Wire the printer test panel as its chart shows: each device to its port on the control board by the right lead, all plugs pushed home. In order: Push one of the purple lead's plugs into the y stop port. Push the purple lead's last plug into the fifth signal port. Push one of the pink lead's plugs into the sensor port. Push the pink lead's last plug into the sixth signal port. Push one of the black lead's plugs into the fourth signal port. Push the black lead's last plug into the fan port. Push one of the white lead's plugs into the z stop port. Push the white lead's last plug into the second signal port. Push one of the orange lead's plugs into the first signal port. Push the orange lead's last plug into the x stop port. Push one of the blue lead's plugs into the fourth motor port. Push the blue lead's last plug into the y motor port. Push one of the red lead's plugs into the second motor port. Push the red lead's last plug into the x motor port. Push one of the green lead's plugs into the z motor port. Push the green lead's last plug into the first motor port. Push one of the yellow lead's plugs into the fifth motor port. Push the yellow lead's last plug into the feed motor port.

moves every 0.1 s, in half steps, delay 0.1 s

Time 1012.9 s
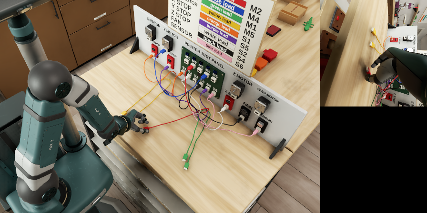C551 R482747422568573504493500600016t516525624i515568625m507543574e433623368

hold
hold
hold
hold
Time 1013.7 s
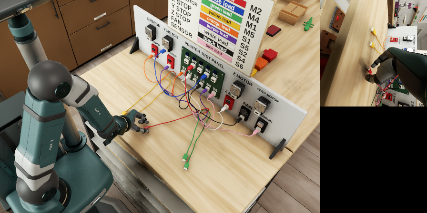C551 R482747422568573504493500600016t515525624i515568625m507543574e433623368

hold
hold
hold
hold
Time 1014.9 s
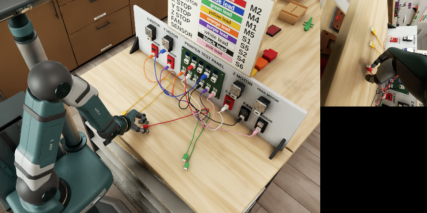C551 R482747422568573504493500600016t515525624i515568625m507543574e433623368

R500472498t500506500i500495500
R499474494500502500500t500502500i501497500
R498484492t500505499i501495499m500500499
R500492492500502500500t500504500i500496500m499500500
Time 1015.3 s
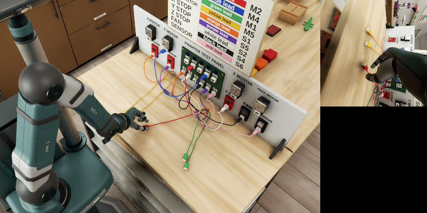C551 R482743421568573504494500600011t515528624i515565625m507543574e430620365

R503496493
R503498495500502500500m500500501
Rt500504500i501496500
Rt500504500i501496500
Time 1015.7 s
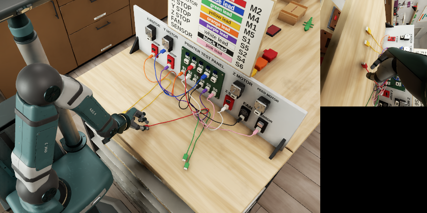C551 R482742420568573504495500600006t515532624i515562625m506543574e429620363

Rt500501500i500499500
Rt500505499i500495499m500500499
Rt500501500i500499500m500501500
Rt500505499i501495499m500500498
Rt500498500i500502500m500500501
Rt500502499i500497499m500500499
Rt499498501i499502501m500500501
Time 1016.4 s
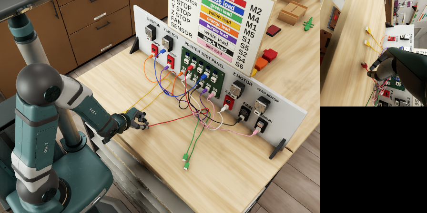C551 R482742420568573504495500600000t516537624i516556625m506543574e429620363

R498500500500500502500t500503500i500498500m500500499
R496500499500504508500t500506498i501495498m500500497
R495502497501508514500t500499500i500501500m500500501
R495504497501510514500
R496508499501508512500m500500502
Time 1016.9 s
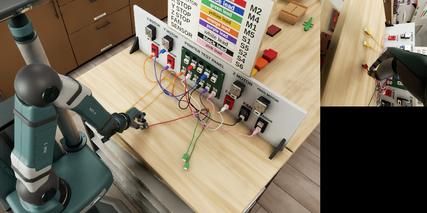C551 R482742420565576502498500600000t515540623i517553624m507544572e429619362

R498510500
R498512500
hold
R500506498498500500500i500501501
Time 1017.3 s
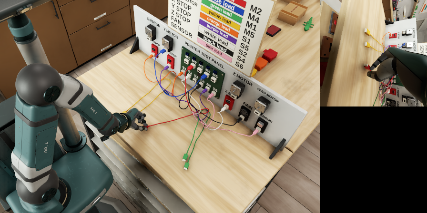C551 R481744420560580500501499600000t515536624i516556625m507544574e429620363

hold
hold
R498506502
R497506507498498500500i500502500
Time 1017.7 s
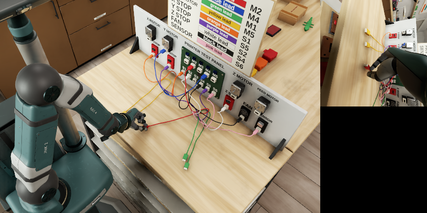C551 R481744419561580500501499600000t515536624i516556625m507544574e429620363

R498504511
R496504511500496498500i499504501
R496506511500496498500i499505502
R496508509500496498500
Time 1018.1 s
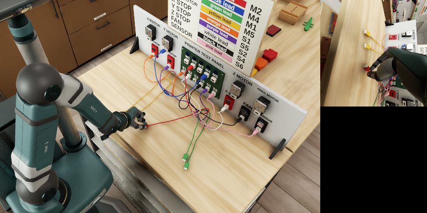C551 R480744422561579501499499600000t515536624i516557625m507544574e429620364

R498508509500496498500
R496506509499494496500
R495506507499494494500
R497508507501494496500i500499499
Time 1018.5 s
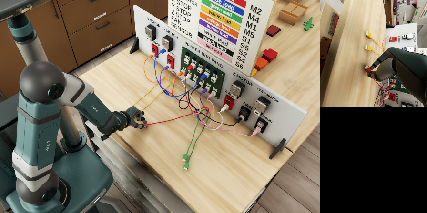C551 R480745423562578503496500600001t515536624i515560627m507544574e430621366

R497508507501496496500i500498499
R497506507501496496500
R497504507499496496500i500499500
R497502505499496496500
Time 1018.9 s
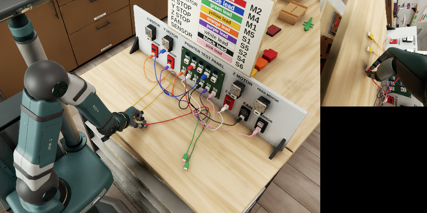C551 R479747425565576505492500600000t515536624i516558626m507544574e431622368

R499502504
R500502502502498498500t501501501
hold
R500502500500500500500
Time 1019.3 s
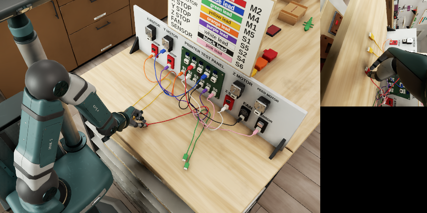C551 R479747426567574506491500600000t514536624i516558626m507544574e432623369

hold
Rt502499500
Rt502494500i499504500
R500500500502498498500t502489500i499507500
R500498498501496496500t502488500
R500496498501498496500t502490500
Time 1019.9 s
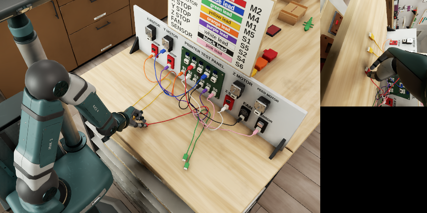C551 R479747426567574506491500600001t514535624i516559626m507544574e432623369

R503496497t501495500
R505498495500502500500t499501500
R505502495t499503500
R503506495t499504500
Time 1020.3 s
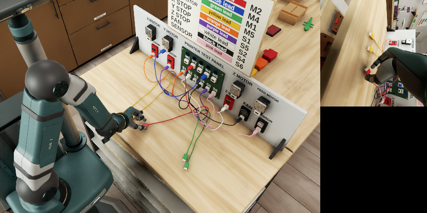C551 R480746425568573507490500599015t516525624i515565626m507544574e432622369

R503510497
R502512498
R500510500
R500506500500500500500
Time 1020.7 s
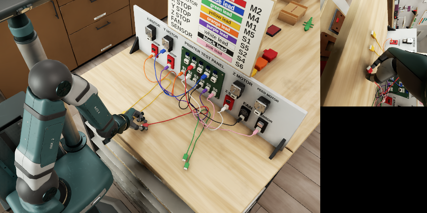C551 R480748424569573507491500600011t515528624i515565626m507544574e433623370

hold
hold
Rt501505500i501494500
hold
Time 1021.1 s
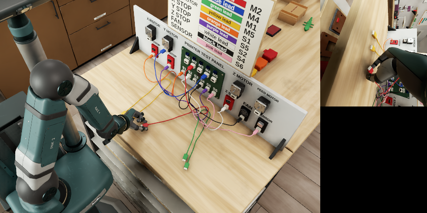C551 R480748424569572507491500600011t515528624i515564626m507544574e433624371

R500504500i501493500
R500504498t501501500i501496499
Rt501505498i502492497m500500499
Rt501510497i502487496m500500497
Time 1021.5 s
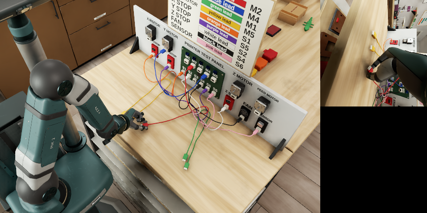C551 R480748425569572507490500600007t515531625i515562627m507544574e433624371

Rt501512496i502486495
Rm500500497
Ri502487496m500500497
Rm500500497
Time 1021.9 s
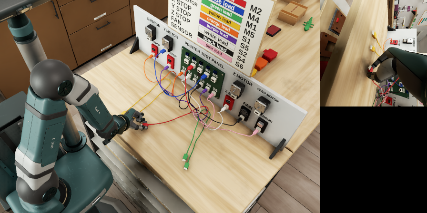C551 R480748425569572507490500600004t515533624i515560626m507544572e433624371

Rm500500497
hold
Rm500500497
hold
hold
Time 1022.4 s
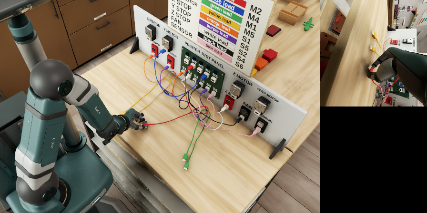C551 R480748424569572507491499600004t515534624i515561626m507544567e433624371

R500502498t501505499i501493498
R500500500t500499500i500499500m500500501
R502498500t500498500i500502500
hold
R504500501
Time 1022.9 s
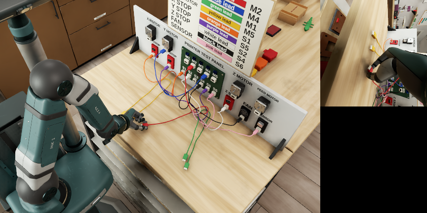C551 R480748424569573507491500600006t515532624i515561626m507544567e433624370

R504502501i501496499m499500507
R502504500t501504499i501491498m499499506
Rm500500502
R500504498t501506499i501492498m500500497
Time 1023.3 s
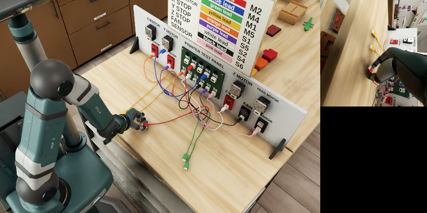C551 R481748425569572506491500600006t515532624i516561626m506543572e434624371

Rt501507499i501492498
Rt501508498i502491497m500500497
Rt501509498i502490497m500500497
Rt501510497i502488496m500500497
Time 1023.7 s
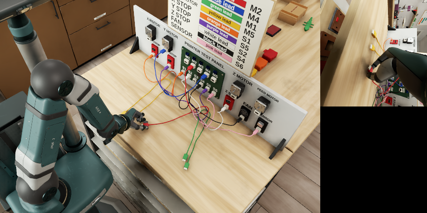C551 R481748425569572507491500600004t515533624i515560626m506544569e434624371

Rm500500497
Rt501510497i502487496m500500497
Rm500500497
Rt501508498i502490497
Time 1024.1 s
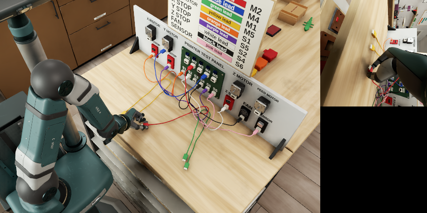C551 R481748425569572507491500600004t515533624i516560626m506544565e434624371

R500500498t500503499i500497499m500500501
R500498500t500499500i500501500
R500498500t500497500i500503500
Rt500496500i500504500m500500501
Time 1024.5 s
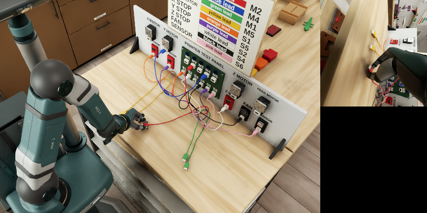C551 R481748425569572506491500600005t515532624i515561626m506544565e433624370

hold
Rt500499500i499503500m500500502
R502500500m500500502
R506502501500502500500m500500502
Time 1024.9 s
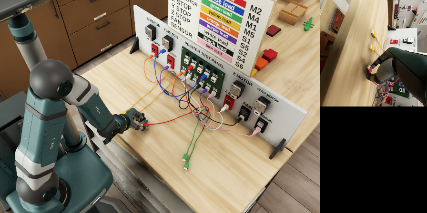C551 R481748425569572506491500600010t515529624i515565626m507544566e433624370

Rt500499501m500500502
R502504500m500500502
Rm500500502
Rt501505500i501493500m500500506
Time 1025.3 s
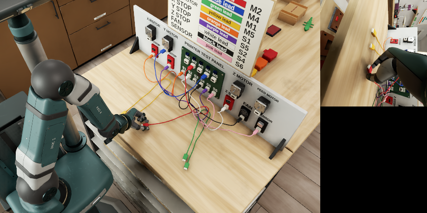C551 R482748425569573506491500600011t515529624i515566626m507544568e434624371

Rt501506500
Ri501492500
R500504500t500505500i501490499
Rt500501500i501494499
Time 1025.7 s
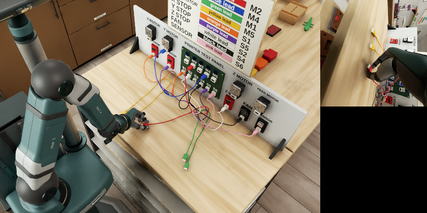C551 R482748425569572506491500600006t515533625i515563627m507543574e434624371

Rt501505498i502490497m500500499
Rt501510496i502487495m500500497
Rt502513495i503484494
Rt501512496m500500497
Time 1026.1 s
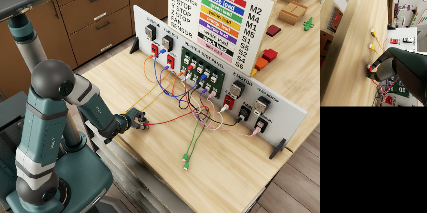C551 R482748425569572506491499600004t515534624i515561626m507544573e434624371

Rm500500497
Rt501511497m500500497
Rm500500497
hold
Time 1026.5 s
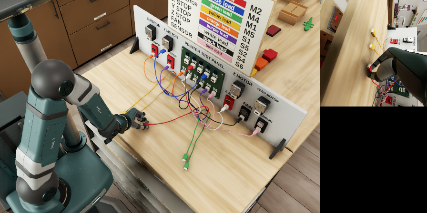C551 R482748425569572506491499600003t515535624i515560626m507544569e434624371

Rm500500497
hold
hold
R500500498t500506499i501492498
R500498498t500500499i500499500m500500501
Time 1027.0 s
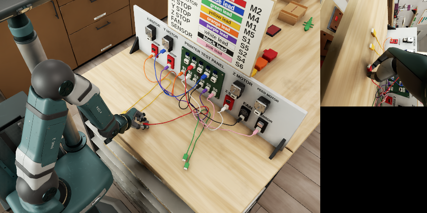C551 R482748425569572506491499600003t515534624i515560626m507544566e434624371

Rt500498500i500502500
R500498500500500500500t500496500i499504500
Rt500495500i499506499m500500502
R498500500t500495500
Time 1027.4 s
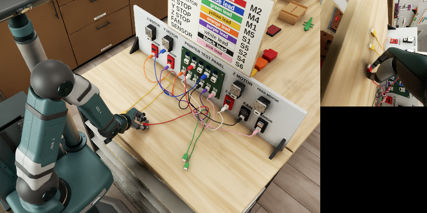C551 R482748425569573506491500600008t515531624i515563626m507544567e434624370

R496500499t500498500i500502499m500500502
R494502499t500505500i501494500m499500506
R496504499i500495500
Ri500495500
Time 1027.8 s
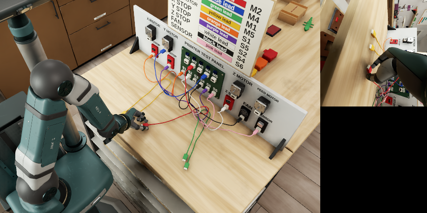C551 R481748425568573506491500600009t515530624i515564626m506544571e433624370

Rt501504500i501494500
R500504500t501504500
Rt501501500i501496499
R500504498498500500500t500505498i501493497m500500499
